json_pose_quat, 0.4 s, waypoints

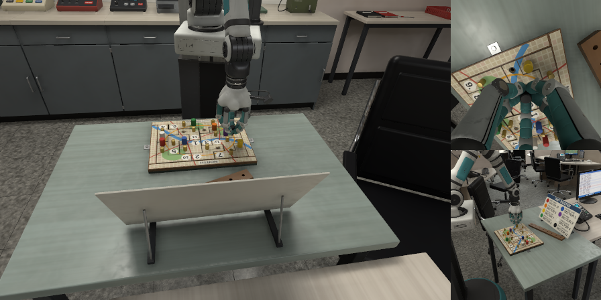R 463 135 86, 0 -1 -100, 47 -88 1, 12, tips 0 -13 146, 13 -4 146, 8 11 147, -8 12 146, -14 -4 146. Base. Camera 1196 141 568, -79 -3 -62, -7 100 4
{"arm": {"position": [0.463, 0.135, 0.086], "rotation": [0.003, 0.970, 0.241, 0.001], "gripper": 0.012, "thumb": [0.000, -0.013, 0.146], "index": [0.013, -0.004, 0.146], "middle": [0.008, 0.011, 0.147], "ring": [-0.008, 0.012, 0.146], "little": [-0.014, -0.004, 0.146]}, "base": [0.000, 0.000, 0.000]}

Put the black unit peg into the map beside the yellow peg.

{"arm": {"position": [0.436, 0.154, 0.061], "rotation": [0.000, 0.972, 0.237, -0.003], "gripper": 0.000, "thumb": [0.000, 0.002, 0.138], "index": [-0.006, 0.002, 0.133], "middle": [-0.004, -0.005, 0.134], "ring": [0.004, -0.006, 0.133], "little": [0.006, 0.002, 0.133]}, "base": [0.000, -0.001, 0.001]}
